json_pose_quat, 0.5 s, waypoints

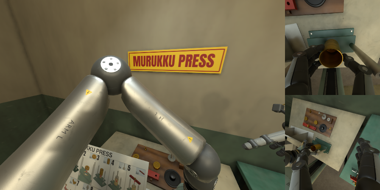R 515 -254 1145, 15 38 -91, 42 -86 -29, 126, tips 0 -75 145, 23 74 147, 0 74 147, -23 74 147. L 357 -42 908, -1 0 -100, -14 -99 0, 52, tips 0 32 144, 23 -29 146, 0 -38 147, -23 -30 146. Base. Head 22 19. Camera 141 33 1417, 88 36 -32, 38 -93 0
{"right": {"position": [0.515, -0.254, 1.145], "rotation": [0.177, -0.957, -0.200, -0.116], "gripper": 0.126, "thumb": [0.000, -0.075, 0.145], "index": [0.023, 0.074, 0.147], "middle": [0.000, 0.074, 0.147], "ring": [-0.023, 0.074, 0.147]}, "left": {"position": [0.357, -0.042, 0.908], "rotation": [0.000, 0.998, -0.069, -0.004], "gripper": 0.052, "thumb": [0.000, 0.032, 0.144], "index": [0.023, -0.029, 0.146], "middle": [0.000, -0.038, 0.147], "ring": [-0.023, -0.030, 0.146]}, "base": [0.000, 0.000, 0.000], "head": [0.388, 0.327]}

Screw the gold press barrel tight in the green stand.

{"right": {"rotation": [0.176, -0.957, -0.200, -0.117]}, "left": {"position": [0.358, -0.041, 0.908], "rotation": [0.003, 0.998, -0.066, -0.003], "gripper": 0.056, "thumb": [0.000, 0.034, 0.143], "index": [0.023, -0.031, 0.146], "middle": [0.000, -0.039, 0.147], "ring": [-0.023, -0.032, 0.146]}}
